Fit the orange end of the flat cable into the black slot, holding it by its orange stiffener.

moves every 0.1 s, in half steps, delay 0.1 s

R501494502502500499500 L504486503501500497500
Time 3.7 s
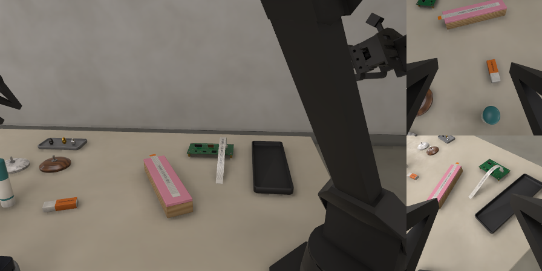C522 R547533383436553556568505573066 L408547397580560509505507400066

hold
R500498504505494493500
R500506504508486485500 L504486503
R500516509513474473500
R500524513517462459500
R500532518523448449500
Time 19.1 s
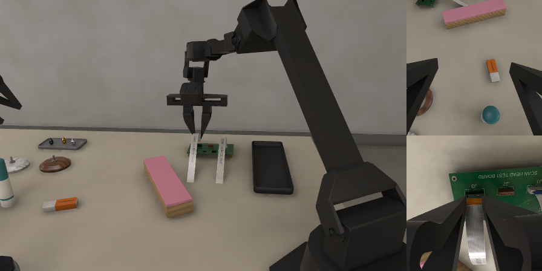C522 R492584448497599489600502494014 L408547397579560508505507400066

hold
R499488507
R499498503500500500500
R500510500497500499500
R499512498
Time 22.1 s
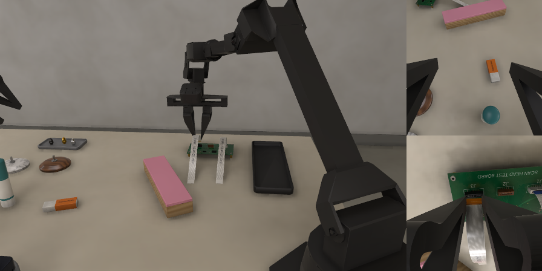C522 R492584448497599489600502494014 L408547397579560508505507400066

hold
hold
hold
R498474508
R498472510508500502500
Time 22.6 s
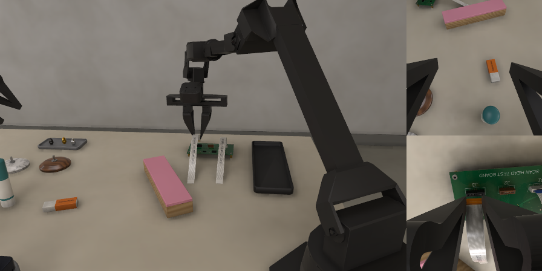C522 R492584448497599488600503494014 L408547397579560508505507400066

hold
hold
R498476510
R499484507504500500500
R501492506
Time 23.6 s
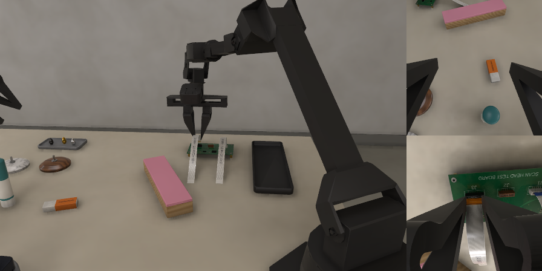C522 R492585448497599489600502494014 L408547397579560508505507400066

hold
R498486505
R497480504
R496474505504500503500
R496472505
hold
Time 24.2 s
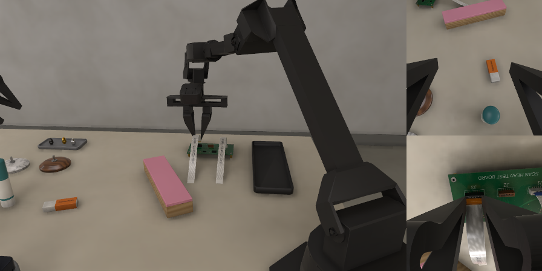C522 R492585448497599488600502494014 L408547397579560508505507400066

R495472507
hold
hold
R495474507506500503500
R496474509
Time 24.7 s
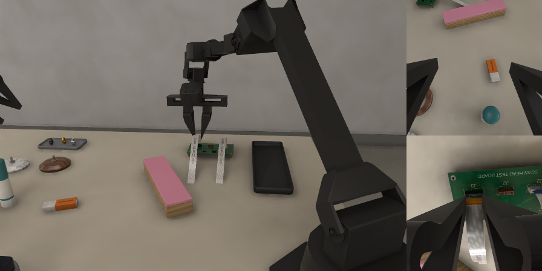C522 R492584448497599488600502494014 L408547397579560508505507400066

hold
hold
hold
R494472510
R495472512508500502500
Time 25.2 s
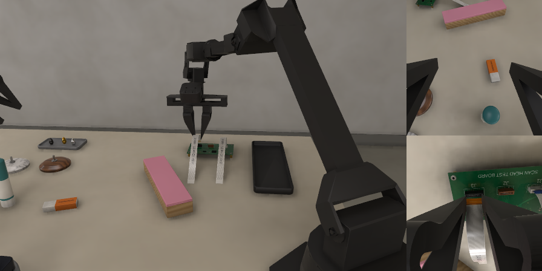C522 R492584448497599488600502494014 L408547397579560508505507400066

hold
hold
hold
hold
hold
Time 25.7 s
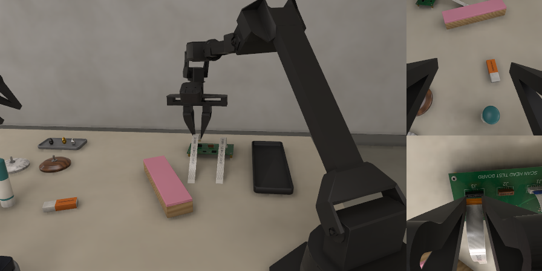C522 R492584448497599488600502494014 L408547397579560508505507400066

hold
hold
hold
hold
R496476509506500503500
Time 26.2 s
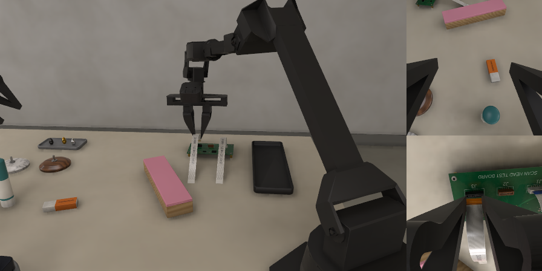C522 R492584448497599488600502494014 L408547397579560508505507400066

R497490506504500503500
R498506501498500501500
R499514498497500499500
R501512497
hold
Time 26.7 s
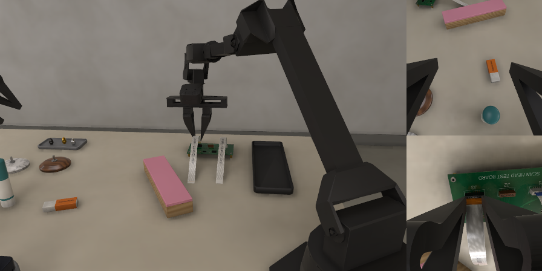C522 R492586448498599487600502494014 L408547397579560508505507400066

hold
hold
hold
hold
hold
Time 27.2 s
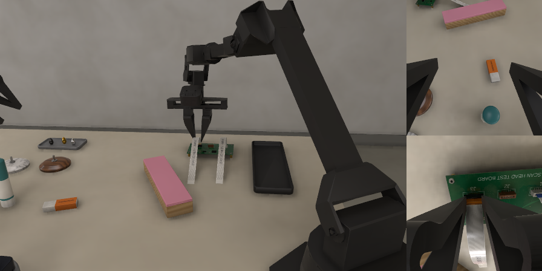C522 R492586448498599487600501494014 L408547397579560508505507400066

hold
R498498501
hold
hold
R498500501
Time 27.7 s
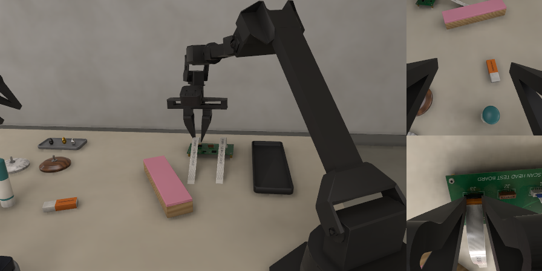C522 R492586448498599487600501494014 L408547397579560508505507400066

R498510496497500499500
R496520493495498498500
R495524491
hold
hold
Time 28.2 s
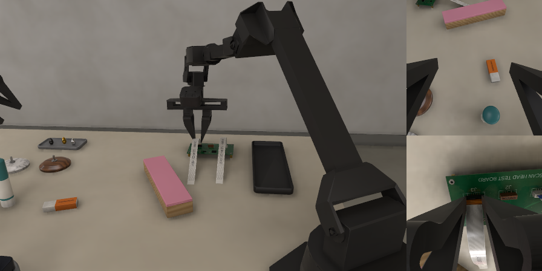C522 R492587448498599487600501494014 L408547397579560508505507400066

hold
hold
hold
hold
hold
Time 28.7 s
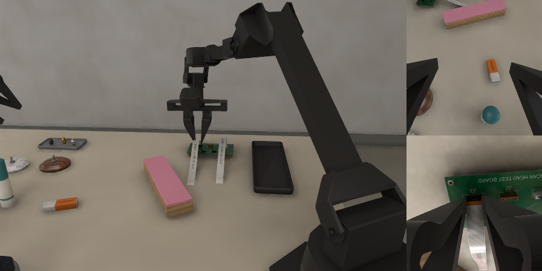C522 R492587447498599486600501494014 L408547397579560508505507400066

hold
hold
R496482502504500503500
R494454510509500504500
R495448512512500505500
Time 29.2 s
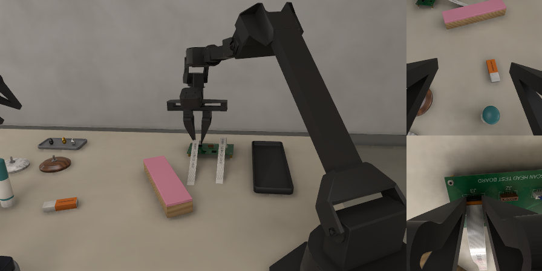C522 R492587447498599486600501494014 L408547397579560508505507400066

R495450512
R496462509508500502500
R497474506505500502500
R497476506
hold
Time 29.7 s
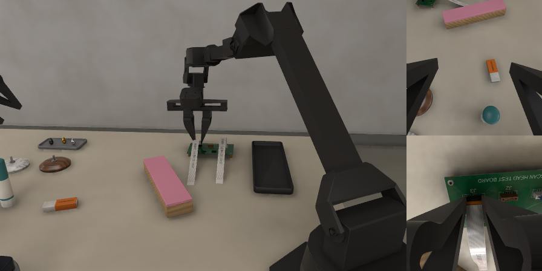C522 R492587447498599486600501494014 L408547397579560508505507400066

hold
R498472508505500502516
R498470508
R498470508506500503500
hold
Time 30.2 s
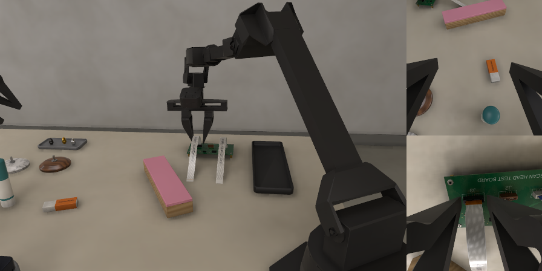C522 R492587447498599486600501494024 L408547397579560508505507400066

hold
hold
hold
hold
hold
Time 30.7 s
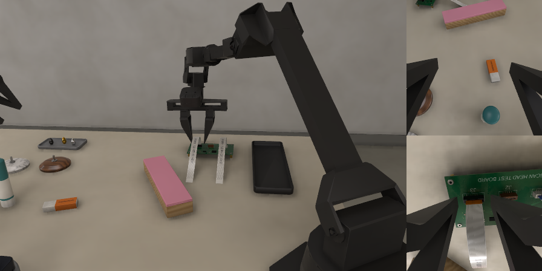C522 R492587447498599486600501494030 L408547397579560508505507400066

hold
hold
hold
R498444510504500503500
R501416511
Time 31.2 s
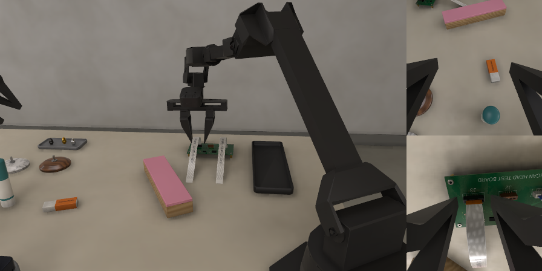C522 R492587447498599486600501494030 L408547397579560508505507400066

R500390509510500502500
R503378505518500500500
R500364500531500499500
R495356496541498501500
R492364486547498502500
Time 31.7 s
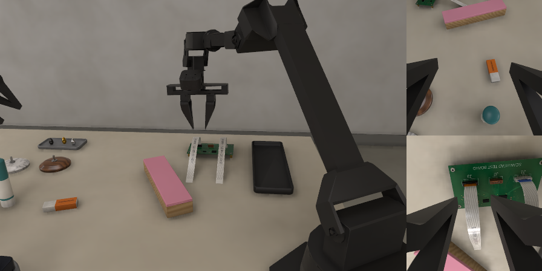C522 R493575448500599489600499494030 L408547397579560508505507400066

R494374480548498501500
R498382479548498501500
R498390479547498500500
R497404481541498501500
R497418486535498502500
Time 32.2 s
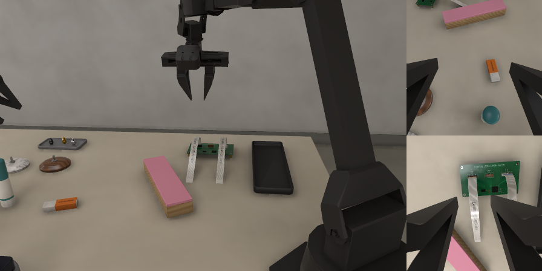C522 R493555444501599517600500495030 L408547397579560508505507400066

R499438489526498502500
hold
R501464497
hold
hold
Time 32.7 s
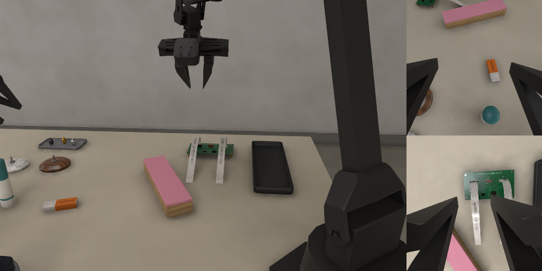C522 R493549442501596529600500496030 L408547397579560508505507400066

hold
hold
hold
hold
hold
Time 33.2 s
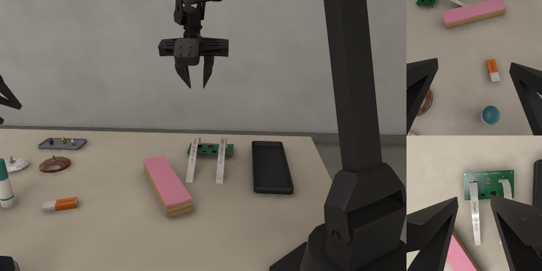C522 R493549442501596530600500496030 L408547397579560508505507400066

hold
hold
hold
hold
hold
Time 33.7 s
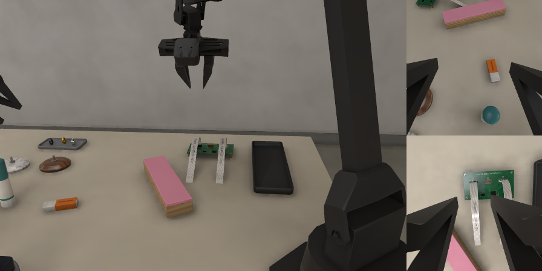C522 R493549442501596530600500496030 L408547397579560508505507400066

done
